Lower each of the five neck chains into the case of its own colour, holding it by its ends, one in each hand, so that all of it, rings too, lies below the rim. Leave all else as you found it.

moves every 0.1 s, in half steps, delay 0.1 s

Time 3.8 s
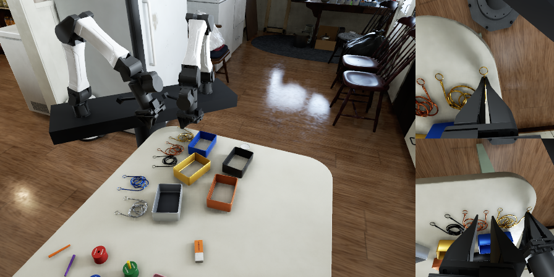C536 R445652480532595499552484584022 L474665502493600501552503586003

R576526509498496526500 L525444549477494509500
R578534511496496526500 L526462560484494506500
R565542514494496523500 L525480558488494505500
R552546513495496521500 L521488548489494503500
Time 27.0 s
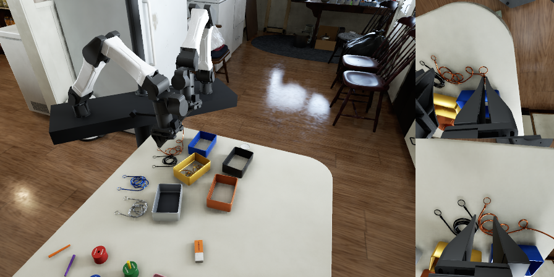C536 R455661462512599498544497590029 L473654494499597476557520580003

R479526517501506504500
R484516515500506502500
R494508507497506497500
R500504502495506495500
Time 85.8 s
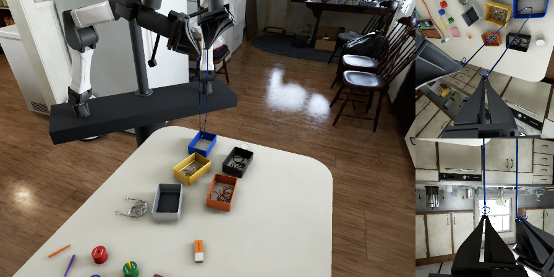C536 R493571460593535488518485597003 L500571474502576435549556567003

hold
hold
hold
hold
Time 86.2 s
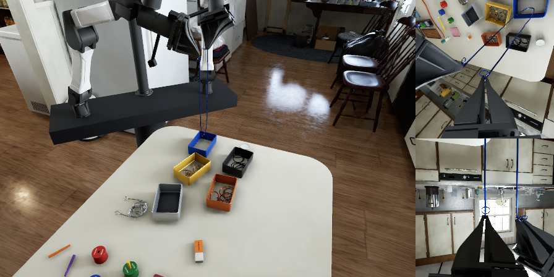C536 R493571460593535488518485597003 L500571474502576435549556567003

hold
hold
hold
hold
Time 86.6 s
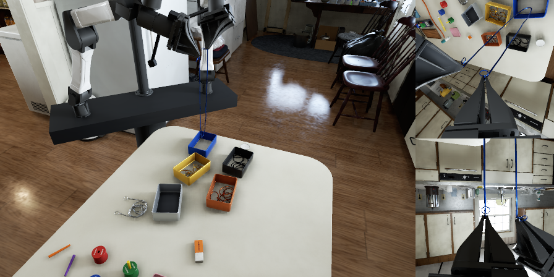C536 R493571460593535488518485597003 L500571474502576435549556567003

hold
hold
hold
hold
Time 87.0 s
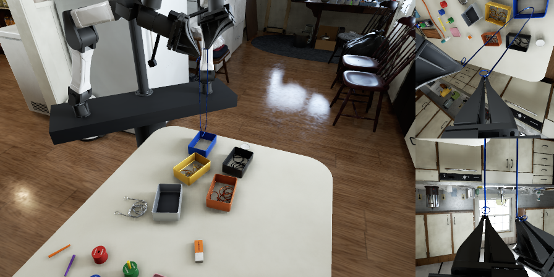C536 R493571460593535488518485597003 L500571474502576435549556567003

hold
hold
hold
hold
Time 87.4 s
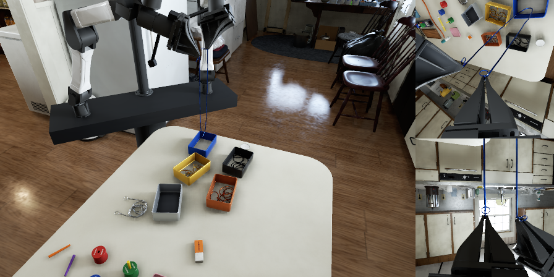C536 R493571460593535488518485597003 L500571474502576435549556567003

hold
hold
hold
hold
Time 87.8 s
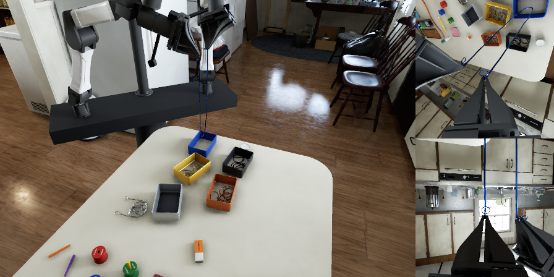C536 R493571460593535488518485597003 L500571474502576435549556567003

hold
hold
R507528504507498506500 L501508504501500502500
R505548503511498513500 L500522500504502501500
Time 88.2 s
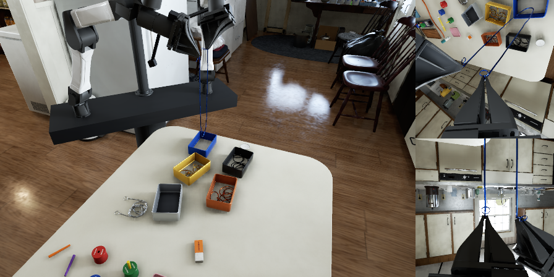C536 R493571460593535488518485597003 L501571474502576435549556567003

R503568503514498518500 L497542497508502500500
R503578505515498522500 L497556497512504501500
R501586504517498523500 L496572499516504502500
R500594502518498525500 L492580498518506502500
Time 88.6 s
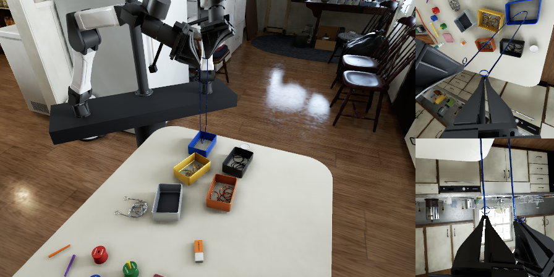C536 R493582460589545492519480596003 L500581474501581441549551571003

R501600504520498526500 L495594495520504501500
R500604502520500528500 L496600493520504501500
R502602500520500526500 L496610493520506503500
R504598501518500525500 L495612495520506503500
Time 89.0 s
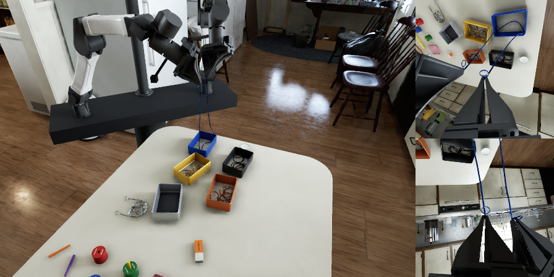C536 R493598461581559498522474594003 L500597473499588452550542576003

R504598501519500523500 L495614497518504502500
R502598500517500523500 L497612497514504501500
R501600502517500523500 L496614499512504503500
R501602502517500523500 L496612499510504502500
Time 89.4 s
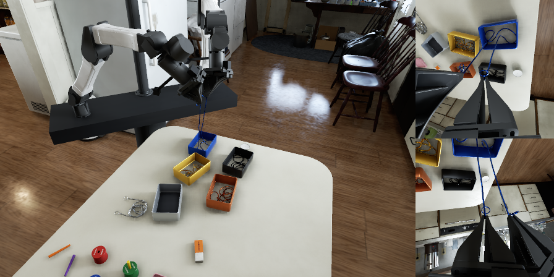C536 R494616462571570504526469591003 L499617473497592461551535579003

R500602500517500521500 L494610500510502502500
R500602500516502520500 L498610501508502502500
R498602500516502520500 L500608502
R498600500514502518500 L497604503503502503500
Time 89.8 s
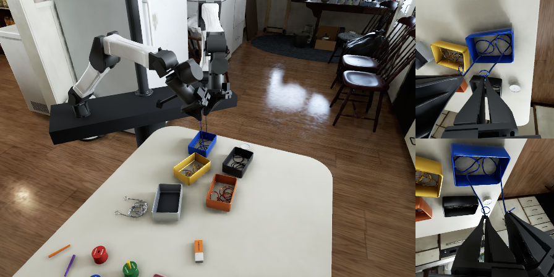C536 R494634462561578510530465588003 L499636472496593465551532580003

R498596500512502517500 L497600505503500503500
R500590500508502516500 L497594505502498500500
R500586498507502514500 L497586503
R499580498505502514500 L500578502498498500500
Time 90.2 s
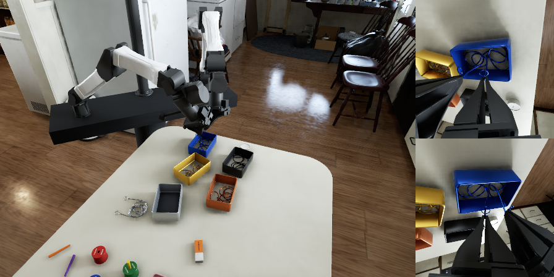C536 R494650462553584515534463586003 L499652473496594465551532580003

R500570502503502511500 L500568502498498500500
R502558499501502511500 L499558504496498499500
R502544499 L499546504
R504532501 L497534503498498500500
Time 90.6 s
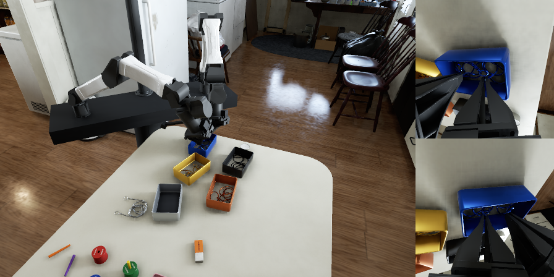C536 R494662462547587516537464586003 L499663472497592462551534579003

R501520502499500504500 L497522503
hold
L497512503500500498500
hold
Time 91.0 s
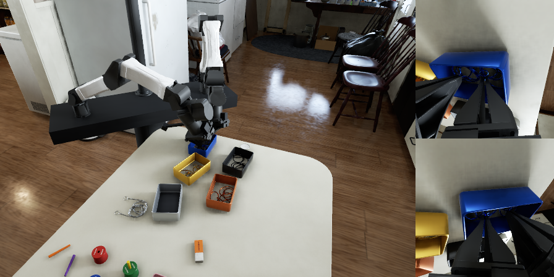C536 R494662462547587516537464586003 L499665472497592461550535579003

hold
hold
R501516504501500502511 L499510504502500500511
hold
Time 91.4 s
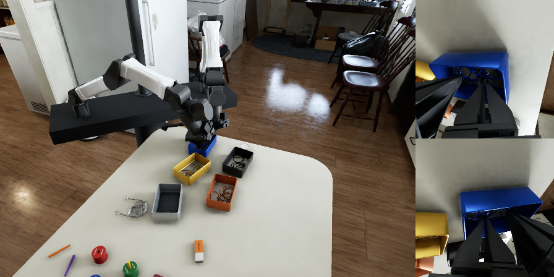C536 R494662462547587516537464586004 L499665472497592461550535579004

hold
R501510504500500502500
L497508503
hold
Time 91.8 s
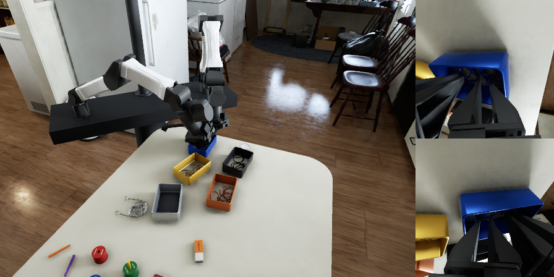C536 R494663462547587516537464586014 L499665472497592461550535579014

hold
hold
R500478506499496498500 L499486498499506496500
R500448506496492493500 L498464491496510493500
R490428498494490492500 L496450491494516490500
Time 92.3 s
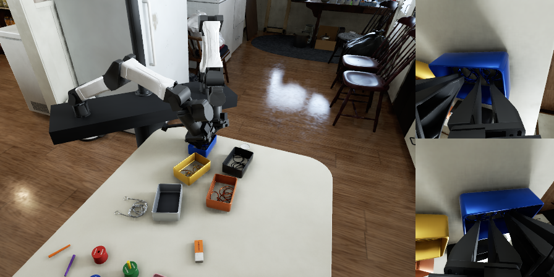C536 R494663462547587516537464586014 L499665472497592461551535579014

R479418486492490492514 L495442488493520488500
R470418472489492493500 L491440487491524485500
R456424452489496495500 L485440486492528484508
R439444431488500499500 L476442488494532484500
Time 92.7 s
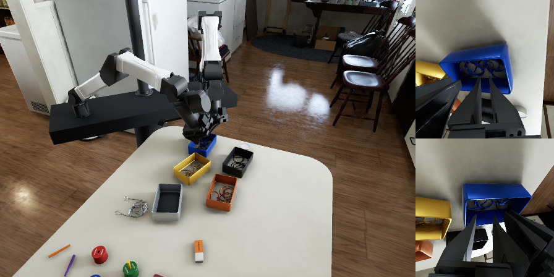C536 R490653460548587515531467589028 L498658472499592460562532572014

R419464418488502505500 L467448490496538484500
R407480409487504509500 L456462493499542485500
R403488408489504512500 L448478495503544486500
R403494408489504512500 L439486495503546486500
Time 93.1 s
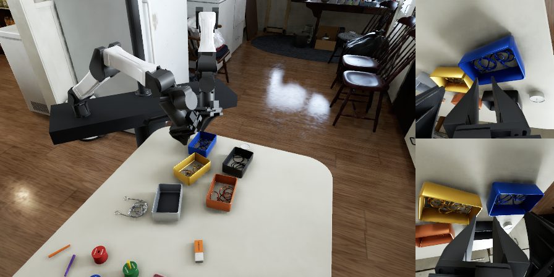C536 R479647446547588508532474591028 L493651471498591459579527556022

R403494410489504510500 L435496494505546487500
R401498408488504507500 L433506496505546487500
R401502408486504507500 L433512496505546487500
R403516408487504509500 L433518496506546485500
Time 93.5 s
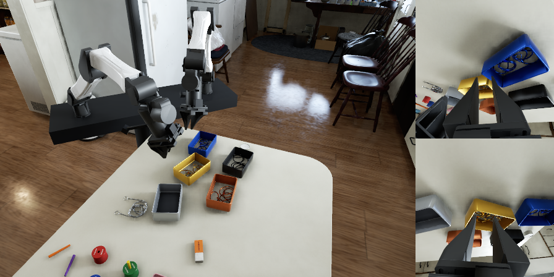C536 R462649429541591502536482591028 L481649470493592461593520531022

R409530411487502509500 L437520497506544485500
R415540417489502510500 L441526496505542487500
R420550431494500509500 L449528498505538487500
R429560445496498509500 L457532498505534487500
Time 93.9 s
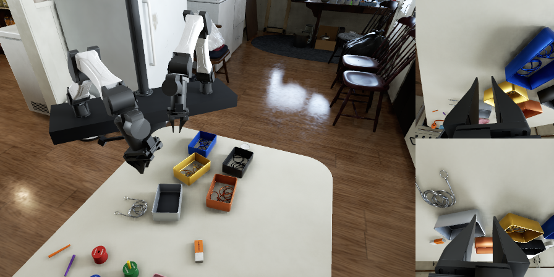C536 R446652413537593493539491592028 L470652469491594466599512505022

R440566458498496510500 L464532497505530487500
R457560473500494510500 L476526498505524489500
R470546480500494508500 L484520498504518491500
R481532487
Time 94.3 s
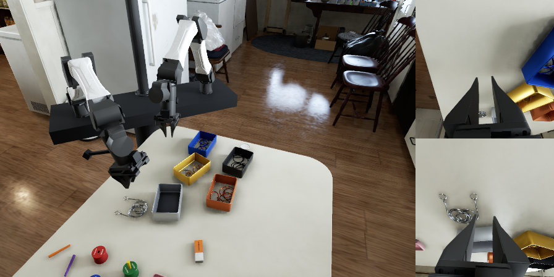C536 R436659404533594491537496593028 L463657468491595470599505486022

L494508499
hold
hold
R504512483497498497500
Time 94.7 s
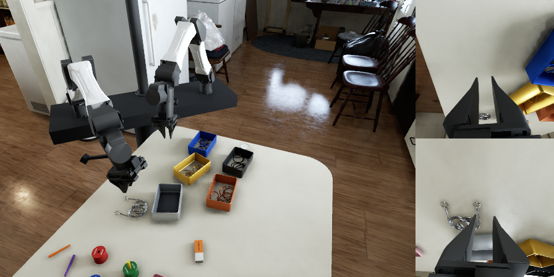C536 R434662404531595492536496593028 L462658468491595471598504483022

R511514472493496496500
R515520473495496495500
R512524478499496498500
R505526487502496499500
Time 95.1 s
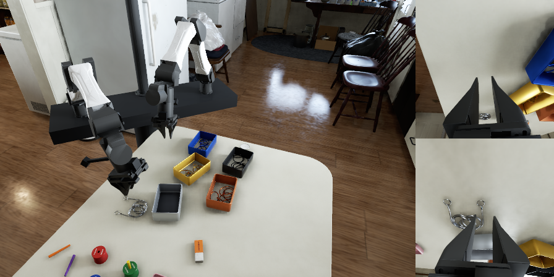C536 R436663401533594490534498594028 L462658468491595471598504483022

R501526496504496501500
R498528501
R498530501
R498530500
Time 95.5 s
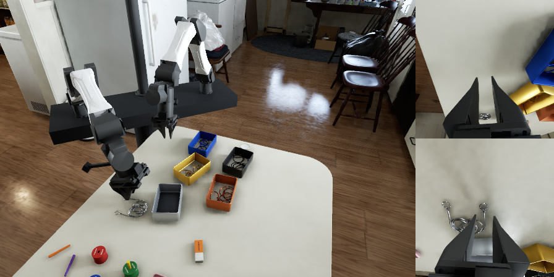C536 R436667400533594492532497595028 L462658468491595471598504483022

R495530503504500501500
R491532510507500504500
R488532514509500504500
R489528512507500504472
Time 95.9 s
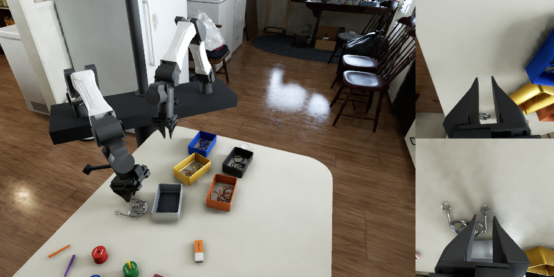C536 R437668399533594491533497595028 L462658468491595471598504483022

hold
hold
hold
hold
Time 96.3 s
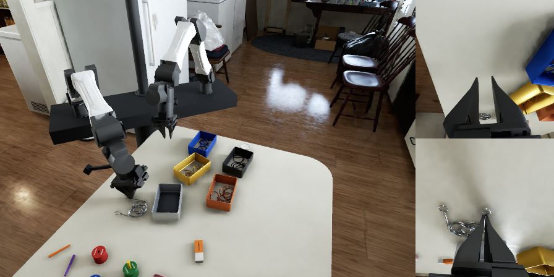C536 R437669400534594492532496595003 L462658468491595471598504483022

hold
R493500504501512502500 L504506501502502500500
R500472502500526500500 L511504499501502502500
R504450509500542500500 L515498498499504506500
R510432519500550500500 L522492493496502507500
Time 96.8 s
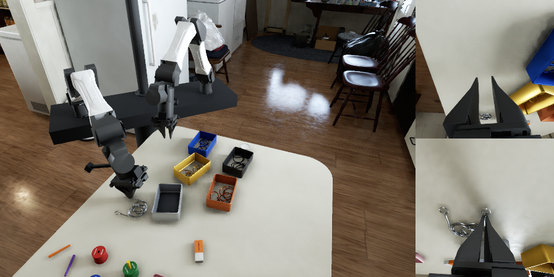C536 R437667401532594490542495591003 L463658468490595471598505482022

R519428540504554501500 L531488493496502507500
R528436563508558502500 L533484490496502507500
R529456581513560505500 L532484487494504509500
R529474590517562508500 L532486487494504509500
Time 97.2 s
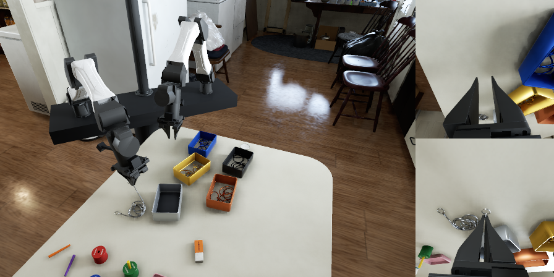C536 R440659409526595485571492570003 L468658467486595472598509481022

R527488591516564510500 L532488489494504509500
R524494593516566510500 L532490489494504509500
R525498591512566511500 L533490490494504509500
R526498585508564510500 L533490490494504509500
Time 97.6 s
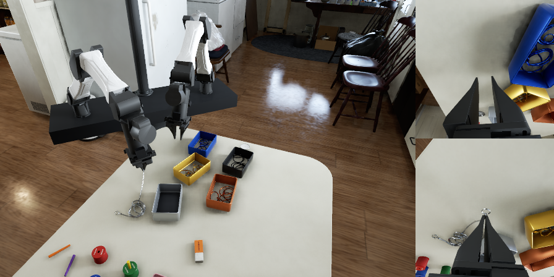C536 R445659425514598487593491535003 L473657465481593470597513479022

R530504580504562509500 L534490488494504509500
R530514571500558508500 L532490489492504508500
R522530559500554510500 L527488490492504508500
R513540547498550510500 L524490494492504506500
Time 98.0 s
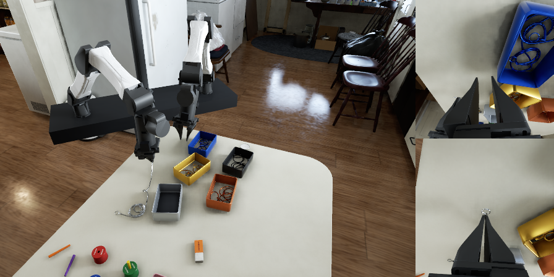C536 R450662439502599487600497496003 L479657464476592468596517476022

R507540531496544509500 L518492492492504506500
R503538521496536509500 L514492495
R499526512497522505500
R496522507
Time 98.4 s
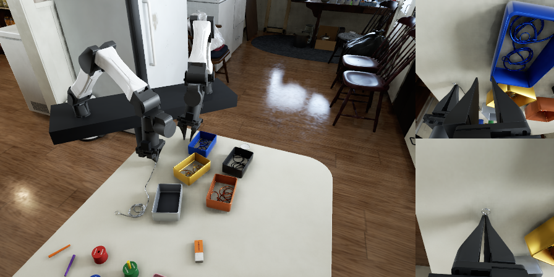C536 R452667444495599485595501470003 L482657463473590467595519474022

hold
hold
R497512505501502504512 L503490497
hold
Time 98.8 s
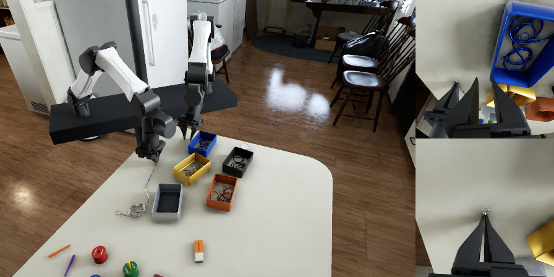C536 R452668444494599485595501468005 L482657463473590467595519474022

hold
hold
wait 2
R500484498500488498514 L500490500500502498500
R502458490502476492500 L500490502505502495500
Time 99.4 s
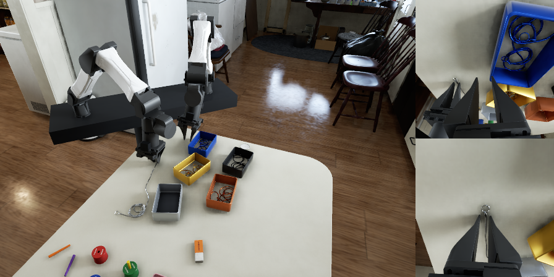C536 R452668444494599486595501468015 L482657463473590467595519474022

R500440473501466488500 L502486499508500492500
R492430449498464483500 L498486493508500492506
R483440418493462480500 L488488491508502492500
R476454397489458479500 L479490493511502490500
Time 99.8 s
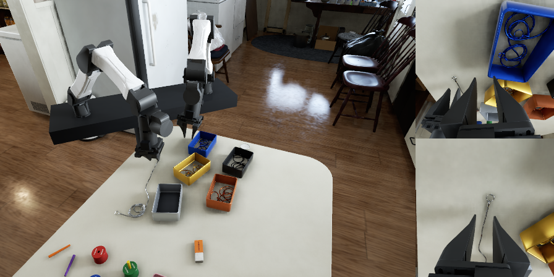C536 R450663440502599488599497489029 L482654463477593471596516475028

R470464388484454480500 L469488490508504492500
R467470385480450481500 L462488486506506491500
R464482388480446483500 L453492482504508493500
R461494389479444486500 L444498476504510493500
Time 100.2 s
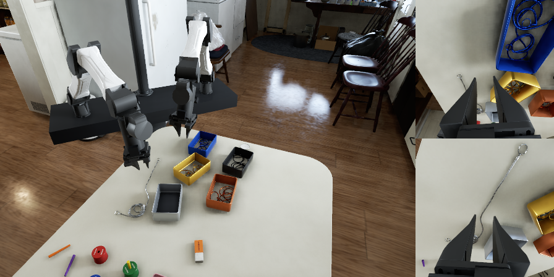C536 R444656420518597481597486520029 L477651461481595475595512473028

R461504393476444490500 L436508476504512493500
R460508397475442492500 L432516477504512493500
R460512404473444493500 L433528481504510493500
R466516411473446493500 L438538485506510493500
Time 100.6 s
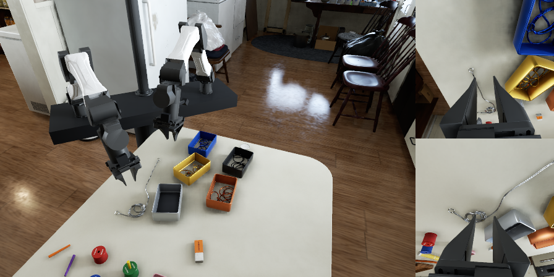C536 R437656402532592476582486555029 L466651456483596477593509465028

R473522427477450494500 L451550490508508492500
R480526439480452497500 L463556493508506492500
R488526458484460498500 L476550496508502492500
R495522470488468497500 L484540498506500493500
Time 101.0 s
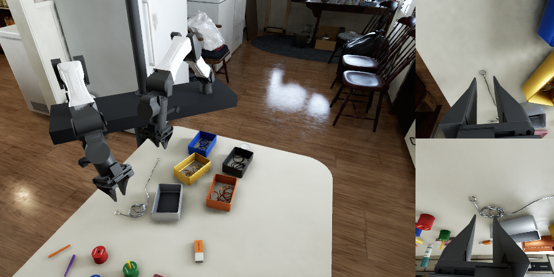C536 R432659390541588475560494580029 L457659454486597481592506461028

R499514481493480496500 L490526498503500495500
L494516500
R500508492
hold
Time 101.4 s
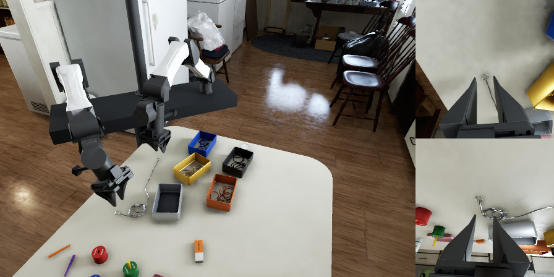C536 R431660388545586477551497586029 L456662453488598483592505461028

R500510492 L496508499500500498494
R499514485498500500500 L491512487496500501500
R501520480496500499500 L484516471491500504500
R501524480498500501500 L481520462486500505500
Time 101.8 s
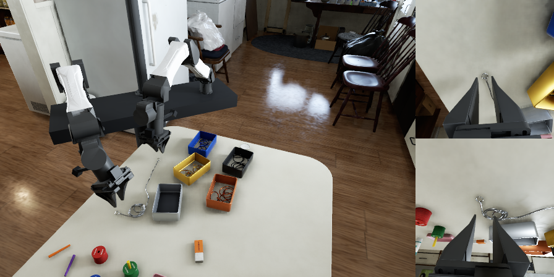C536 R432661387545586476551497586029 L456663452487597481592505461022

R499528481500500502500 L479522462487500503500
R498530485501502504500 L482522467489500503500
R496530491503502505500 L484524473491500502500
R495526495505502503500 L489528487
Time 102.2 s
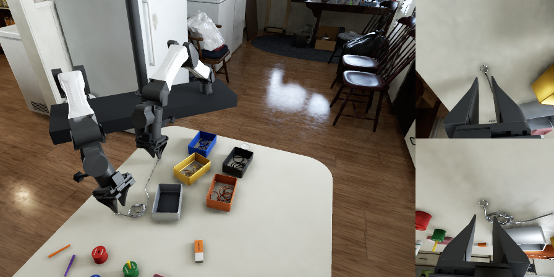C536 R432664385544586476551498586029 L453665446485595474592504460022

R497524497 L493532496498500500500
R496526499 L497532503500500498500
R496532501503502503500 L500536510505500497500
R496532501 L501536513
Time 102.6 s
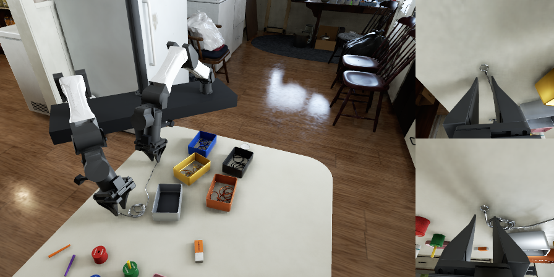C536 R432667384544587477551497586029 L452668444484594471592503460022

R491530502 L499536512507500498500
R492530508505502503500 L500536516507500496500
R490532516509502504500 L503538521509500496500
R486532515511502505472 L503540521509500496478
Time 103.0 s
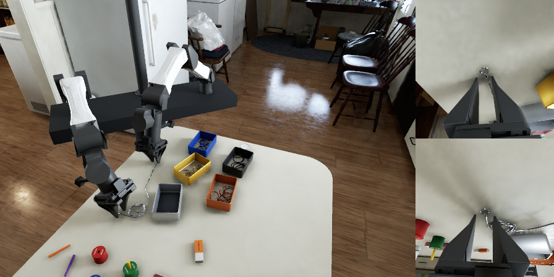C536 R433668384543587477551497586029 L452669444484595472592503460022

hold
hold
L504540524512500495500
R500500500500500500500 L501506504502500499500
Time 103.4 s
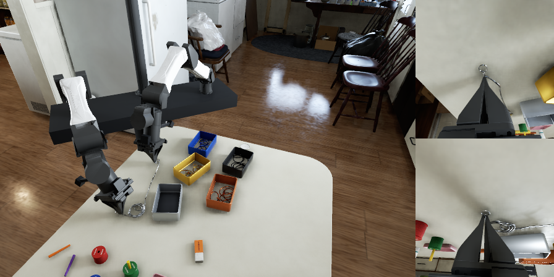C536 R432668384544587478551496586003 L452668443484594470592503460000

L500502502
hold
hold
hold
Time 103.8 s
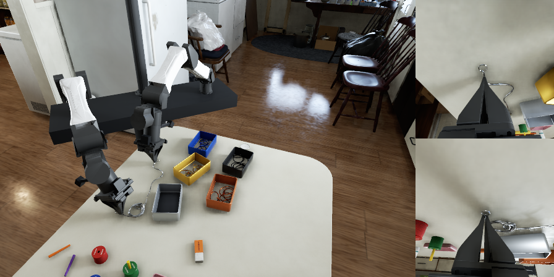C536 R433668384544587478551496586003 L452667443484594470592503460000

hold
hold
hold
hold
